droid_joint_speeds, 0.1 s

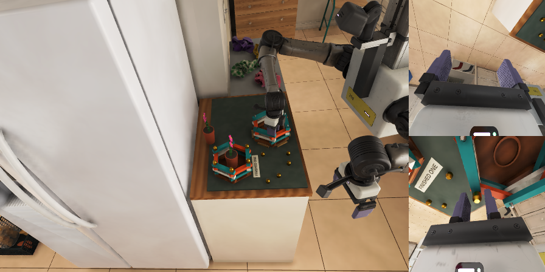R joints 108 20 -110 107 -77 72 -57, 464 -33 123, 0 0 -100, -67 -75 0, 30. L joints -12 122 23 96 122 -94 17, 429 475 347, 0 0 -100, 0 -100 0, 94. Torso joints 527. Base. Camera 778 807 1036, 1 -70 -71, -98 15 -15

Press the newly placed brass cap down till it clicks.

[-0.03, -0.14, 0.04, -0.24, 0.06, 0.05, -0.10, 0.68, 0.00, 0.00, 0.00, 0.00, 0.00, 0.00, 0.00, 0.00, 0.000, 0.000, 0.000, 0.00]
